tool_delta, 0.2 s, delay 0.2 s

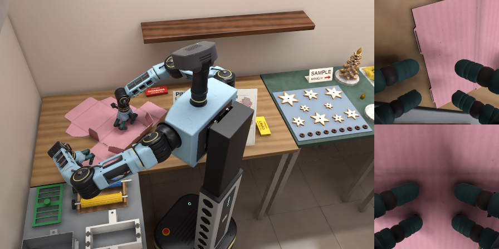R -292 1355 1233, -1 100 0, 56 0 83, 30, tips 20 -23 109, 19 23 109, -19 23 109, -19 -22 109. L -444 1332 946, 31 90 31, 64 -44 63, 30, tips 19 23 109, 19 -23 109, -19 -23 109, -19 23 109. Base. Camera 1351, 2 73 68, 100 -3 0

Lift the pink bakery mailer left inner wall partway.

R498501514499499500508t499495503i500504502m500507505r500492504 L493505524500497500501i500501499m500500500r500500500 B500500500
